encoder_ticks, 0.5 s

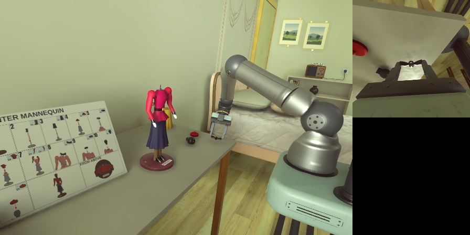R joints 17 66 -42 81 -123 -84 3, 481 -294 40, -4 52 -85, -98 -17 -6, 57. Torso joints 469. Base. Camera 82 854 487, 48 -83 -29, -85 -52 7
2240,2799,1566,2968,646,1094,2085,57,469,0,0,2048

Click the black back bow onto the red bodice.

2055,2680,1526,3212,702,1381,1978,53,469,0,0,2048
